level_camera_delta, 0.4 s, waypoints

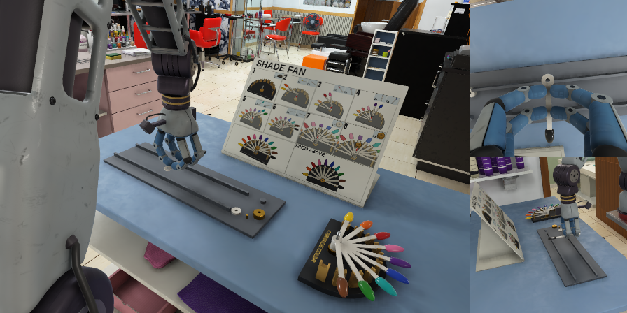R -112 378 637, 0 100 0, -77 0 63, 4, tips 18 -10 130, 18 10 130, -18 10 130, -18 -10 130. Base. Camera 437, 3 48 88, 100 -6 0

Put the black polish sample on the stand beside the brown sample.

R568484447500576501496t500509494i500486491m500484490r500516490 B500500500
